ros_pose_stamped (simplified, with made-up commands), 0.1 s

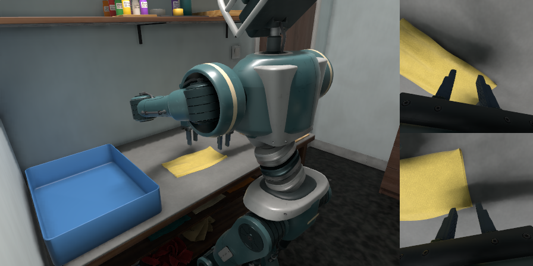R 349 -115 64, 8 -2 -100, 1 -100 2, 37. L 466 -21 78, 0 -1 -100, 34 -94 1, 40. Base. Camera -396 584 570, 73 -55 -40, -61 -79 -4
right_pose: {position: {x: 0.3491, y: -0.1151, z: 0.0638}, orientation: {x: 0.999, y: 0.003, z: 0.038, w: 0.009}}
right_gripper: {position: 0.0367}
left_pose: {position: {x: 0.4665, y: -0.0211, z: 0.0778}, orientation: {x: 0.985, y: 0.174, z: -0.001, w: 0.004}}
left_gripper: {position: 0.0404}
base: {forward: 0.0000, left: 0.0000, turn_left: 0.000}

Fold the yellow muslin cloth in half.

right_pose: {position: {x: 0.3486, y: -0.1142, z: 0.0579}, orientation: {x: 0.999, y: 0.003, z: 0.039, w: 0.009}}
left_pose: {position: {x: 0.4637, y: -0.0476, z: 0.0738}, orientation: {x: 0.992, y: 0.123, z: 0.004, w: 0.004}}
base: {forward: 0.0000, left: -0.0001, turn_left: 0.000}
